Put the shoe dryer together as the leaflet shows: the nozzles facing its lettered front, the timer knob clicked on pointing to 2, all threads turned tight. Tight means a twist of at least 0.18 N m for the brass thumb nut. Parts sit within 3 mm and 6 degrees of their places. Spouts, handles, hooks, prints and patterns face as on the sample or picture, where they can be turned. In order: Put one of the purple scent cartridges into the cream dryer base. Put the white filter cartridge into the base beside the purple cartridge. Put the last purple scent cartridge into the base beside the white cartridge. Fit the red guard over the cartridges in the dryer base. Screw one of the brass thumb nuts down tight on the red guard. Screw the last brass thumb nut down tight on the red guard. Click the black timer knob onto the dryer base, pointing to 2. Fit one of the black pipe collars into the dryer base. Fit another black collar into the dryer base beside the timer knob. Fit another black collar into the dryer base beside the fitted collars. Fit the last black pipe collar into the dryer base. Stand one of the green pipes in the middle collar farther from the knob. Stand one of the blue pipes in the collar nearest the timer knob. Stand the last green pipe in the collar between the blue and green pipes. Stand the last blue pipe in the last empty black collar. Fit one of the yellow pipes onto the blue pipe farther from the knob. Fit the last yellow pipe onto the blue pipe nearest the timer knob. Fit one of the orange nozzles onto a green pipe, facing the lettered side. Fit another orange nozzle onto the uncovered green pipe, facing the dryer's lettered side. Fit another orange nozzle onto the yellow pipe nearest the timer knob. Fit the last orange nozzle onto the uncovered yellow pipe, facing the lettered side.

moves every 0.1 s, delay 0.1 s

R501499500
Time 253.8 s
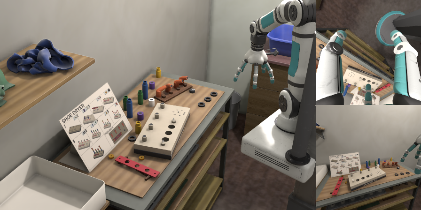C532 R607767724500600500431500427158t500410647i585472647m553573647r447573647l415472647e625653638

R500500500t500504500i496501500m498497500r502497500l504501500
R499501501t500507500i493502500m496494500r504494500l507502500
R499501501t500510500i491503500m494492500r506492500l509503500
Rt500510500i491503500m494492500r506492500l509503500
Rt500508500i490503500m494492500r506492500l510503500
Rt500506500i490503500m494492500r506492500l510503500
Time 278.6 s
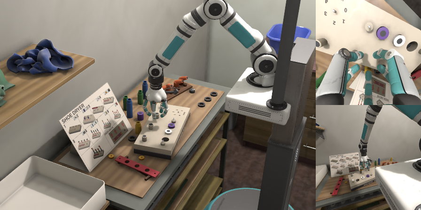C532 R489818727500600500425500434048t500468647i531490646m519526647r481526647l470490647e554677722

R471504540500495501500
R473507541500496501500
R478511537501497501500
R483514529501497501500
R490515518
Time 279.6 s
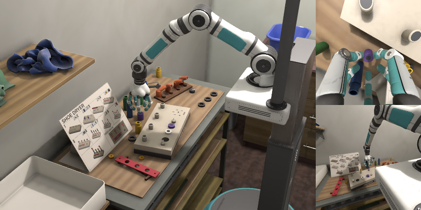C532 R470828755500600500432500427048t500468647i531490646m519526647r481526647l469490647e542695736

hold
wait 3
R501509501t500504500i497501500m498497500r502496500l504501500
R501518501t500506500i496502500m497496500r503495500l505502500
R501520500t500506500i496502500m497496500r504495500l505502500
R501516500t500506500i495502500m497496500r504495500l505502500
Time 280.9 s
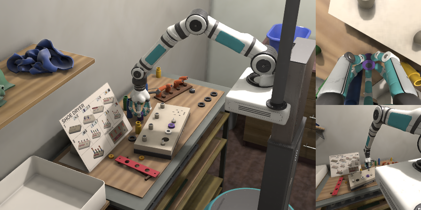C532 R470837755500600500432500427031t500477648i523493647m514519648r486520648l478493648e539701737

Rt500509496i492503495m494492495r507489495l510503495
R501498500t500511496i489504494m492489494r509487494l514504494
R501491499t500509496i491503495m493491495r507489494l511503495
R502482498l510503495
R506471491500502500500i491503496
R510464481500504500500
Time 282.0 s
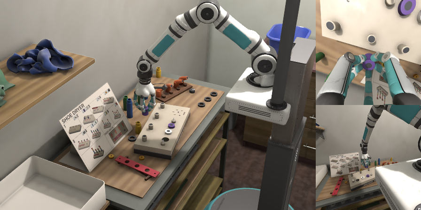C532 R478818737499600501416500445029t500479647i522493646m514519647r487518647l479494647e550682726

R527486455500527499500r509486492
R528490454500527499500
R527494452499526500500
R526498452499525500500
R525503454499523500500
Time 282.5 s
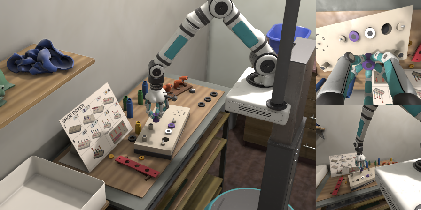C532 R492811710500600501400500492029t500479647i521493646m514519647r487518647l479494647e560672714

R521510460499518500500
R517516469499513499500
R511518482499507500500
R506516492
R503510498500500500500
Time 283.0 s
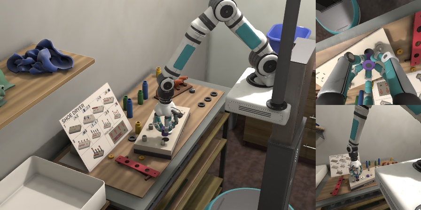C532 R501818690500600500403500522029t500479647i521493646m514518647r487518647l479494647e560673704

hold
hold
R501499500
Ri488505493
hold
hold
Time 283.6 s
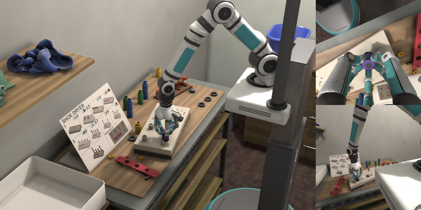C532 R501821690500600501403500522029t500479647i521493646m514519647r487518647l479494647e559674703

hold
hold
Rt500508496i492504496m493492495r506490494l510503495
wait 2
R502501501501500500500r506489495
R502504501502500500500
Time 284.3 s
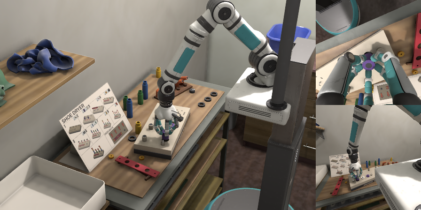C532 R501821690500600501403500522029t500479647i522493646m514519647r487518647l479494647e559674703

R501507500
R501509500
R501513501
R501515501
R501512501500500501500
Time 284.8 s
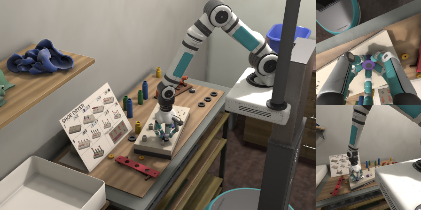C532 R502827690500600502403500522029t500479647i522493646m513519647r487518647l479494647e555678702

R501507501
R502502500
hold
R501500500t500509496i490503496m493490495r508489494l512504494
Rt500510496i489503495m492489494r509488493l513505493
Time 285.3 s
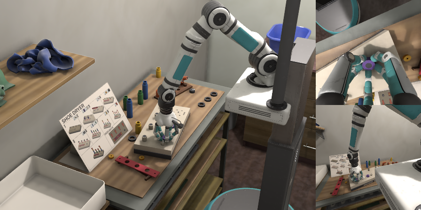C532 R501830690500600502403499522029t500479647i522493646m513519647r487518647l479494647e553680701

Rt500508497i491503496m493491495r507490495l510504495
Rt500503499i497501499m497497499r502496499l504501499
R501499501t500499500i501500500m500501500r499500500l500499500
R501498501r499500500l499499500
R501497500t500499499i501500499m500501499r499500499
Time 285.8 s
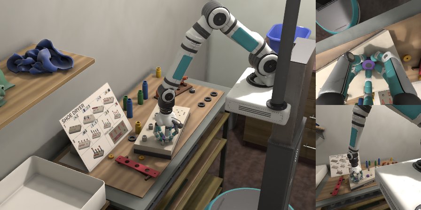C532 R501829690500600502403499522031t500477647i523493647m514520647r486519648l478493648e553680701

R501493499t500499499m500501499r499501499l499500499
R499488498t500497500i503499500m502502500r498502500l497499500
R494483492t500493500i506498500m504505500r496506499l493498499
R488481485i506498501
R485485481m502502500r498503500
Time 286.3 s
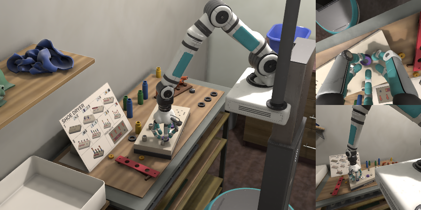C532 R499824687500600502403499522041t500472647i527491646m517523647r483523647l474492647e556678701

R483489481r499501500
R487494485i500501500
R492496489
R497498494
Rl501500500
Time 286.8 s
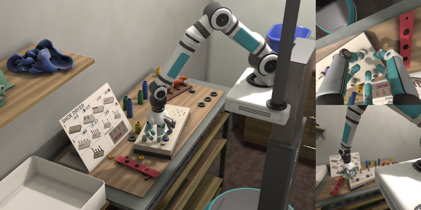C532 R492820679500600503403499522045t500469647i529491647m518525647r482525647l471491646e555679698

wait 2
Rt500497501i504498501m502502501r499502501l496498502
Rt500483505i516494504m510514505r490514505l481494505
Rt500462505i556481500m522530505r478530505l444482500
Rt500453500i565479491m529541499r473537500l435479491
Rt500460495i554483484m525535495r475534495l444482482
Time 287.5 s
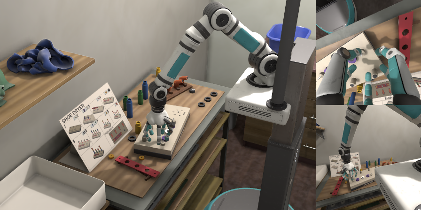C532 R492820679500600502403499522080t500451652i550484652m528538652r472538652l449483652e555679697

Rt500477494i529491486l466489481
Rt500490497i517494489l482494487
Ri512496490l490497492
hold
R500499500t500507500m499498500r501499500
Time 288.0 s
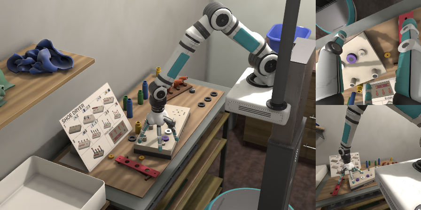C532 R492820679500600502403499522158t500410647i608465633m553573647r448572647l389464631e555679697

R497499497t500511500m497495500r503496500
R494500492t500512500m495493500r505493500
R489501485t500509500i501500500m494492500r506492500
R484501480500498500500t500506499m494492499r506492499
R479500477500490500500t500504499m494492499r506492499
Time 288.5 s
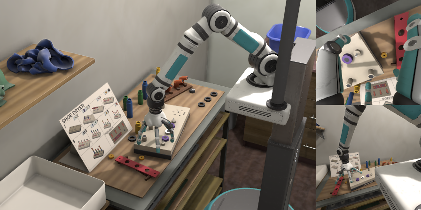C532 R488821675500600502403499522142t500424647i613463629m547565647r453565647l387463629e553682696

R477500477499481500500t500504500m494492500r506492500
R479499480499474500500t500505500m494492500r506492500
R482499482499470500500t500507500m493491500r507491500
R484499483499469500500t500507500m493491500r507491500
R486500484499469500500t500508500m493491500r507491500
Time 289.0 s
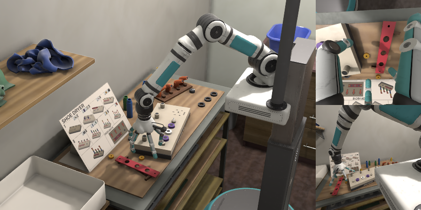C532 R476821663500600501401500484115t500432646i613463629m538552647r462552647l387463629e548690690

R488500483499469500500t500508500m493491500r507491500
R490503483499469500500t500508500m493490500r507490500
R492509485500471500500t500507500m493490500r507490500
R494515488500475500500t500508500m497496500r503496500
R496518492499480500500t500509500m497496500r503496500
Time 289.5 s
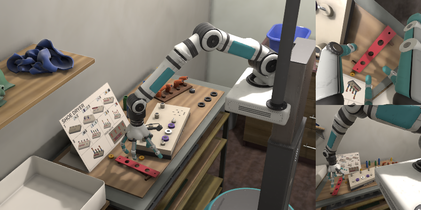C532 R469823654500600501427501432084t500444646i613463629m527538647r473538647l387463629e544699686

R499519496499485500500t500511500
R501515499500492501500t500501500
R501510500500498501500t500504499i498500501m497495499r503495499l502500502
R501505500t500502500i499500500m500499500r500499500l501500500
Rt500504500i501500499
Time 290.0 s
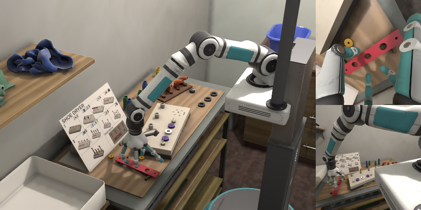C532 R467833651500600500445500417070t500453646i612464630m524533647r476533647l387464629e541706684

Rt500501500i501500499m499500500r501500500l499500499
Rt500501500i501500499m501502500r499502500
Rt500502500m501501500r499501500
Rm501501500r499501500
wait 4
R502509501t500502500m499498500r501498500
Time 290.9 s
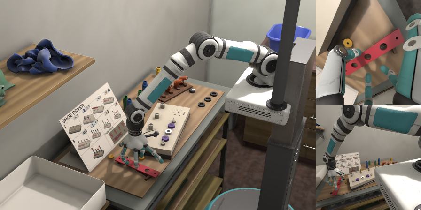C532 R467833651500600500444500417067t500459646i613464629m525534647r475534647l387464629e541707684

R502518501t500504500m497496500r503496500
R502519500t500504500
R501515500t500504500m497496500r503496500
R501509500t500504500m497496500r503496500
Rt500504500m497496500r503496500
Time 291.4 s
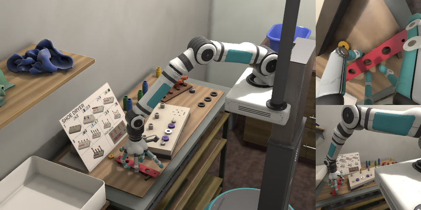C532 R467841651500600500444500417058t500463646i613464629m522530647r478530647l387464629e539712683

R502499501t500504500m497496500r503496500
R502499501t500504500m497496500r503496500
Rt500504500m497496500r503496500
Rt500504500m497496500r503496500
Rt500501500m499499500r501499500
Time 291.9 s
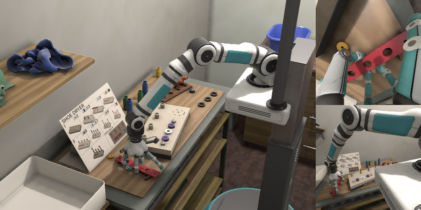C532 R467842651500600500444500417045t500469647i613464629m518524647r482524647l387464629e538713683

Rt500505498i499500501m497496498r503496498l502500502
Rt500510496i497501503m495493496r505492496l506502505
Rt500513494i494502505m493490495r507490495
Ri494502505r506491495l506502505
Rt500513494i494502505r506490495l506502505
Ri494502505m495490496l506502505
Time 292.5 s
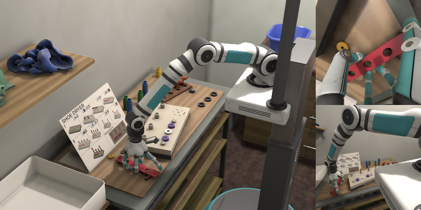C532 R467842651500600500444500417041t500471646i607465634m516523646r484523646l394466635e538713683

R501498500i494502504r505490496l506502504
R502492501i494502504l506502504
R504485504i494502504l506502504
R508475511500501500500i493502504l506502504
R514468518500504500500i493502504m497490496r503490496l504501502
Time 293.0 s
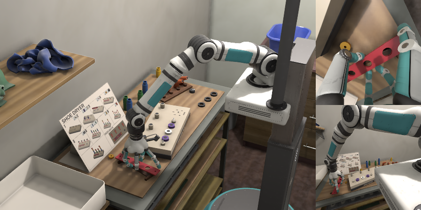C532 R468838653500600500444500417039t500471646i598468640m514523646r486523646l403469642e539710684

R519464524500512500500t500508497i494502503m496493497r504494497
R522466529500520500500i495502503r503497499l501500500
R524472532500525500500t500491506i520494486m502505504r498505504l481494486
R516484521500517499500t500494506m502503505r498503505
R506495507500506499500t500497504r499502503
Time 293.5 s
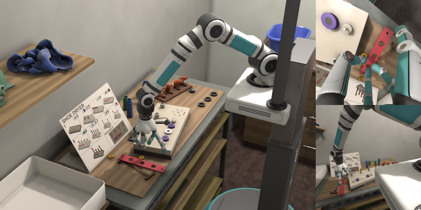C532 R479821667499600500422499438023t500479644i602467638m511515644r489515644l397466637e548689692

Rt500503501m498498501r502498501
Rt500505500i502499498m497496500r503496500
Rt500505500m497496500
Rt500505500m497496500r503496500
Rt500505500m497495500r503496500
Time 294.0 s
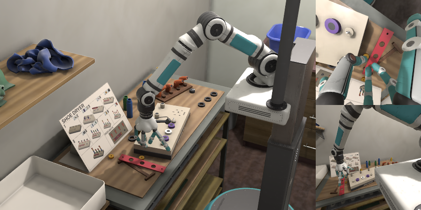C532 R479821667500600500420500440017t500483647i613464629m509513647r490513647l388464630e549688693

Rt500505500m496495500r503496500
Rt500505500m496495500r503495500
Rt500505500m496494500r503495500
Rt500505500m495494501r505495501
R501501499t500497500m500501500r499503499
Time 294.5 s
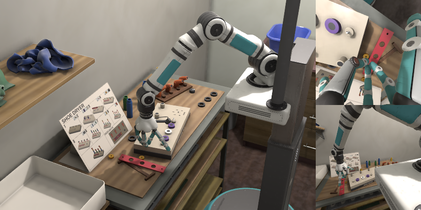C532 R479821667500600500420500440003t500490647i613464629m506507649r493507648l388464630e549688693

R500505496t500492500m504508497r497507498
R498511492500495501500t500488500m507512499r493512500
R495518488501484501500t500488500m508513499r494511499
R494520486501475502500t500489500m508511500r493510500
R495520487501468502500t500489500m507510499r494509499
